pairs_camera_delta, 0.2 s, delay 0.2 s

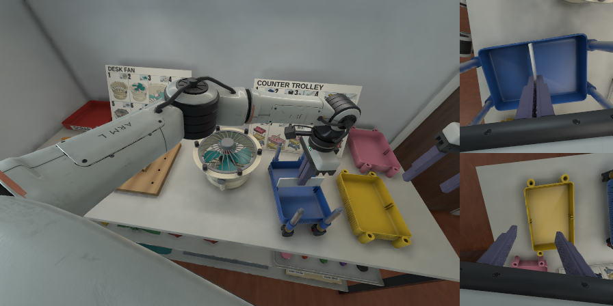R 530 76 471, -1 67 74, -92 -29 26, 75. L 228 88 562, 0 67 74, -3 -74 67, 3. Base. Head 23 48. Camera 599, 0 -67 -74

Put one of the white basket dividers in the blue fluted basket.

R: position x=+0 y=+0 z=+0 | L: position x=+0 y=+19 z=+20 rotation rx=+0.5 ry=+0.0 rz=+0.0 grip=-3 | base forward=+0 left=+0 turn_left=+0.0
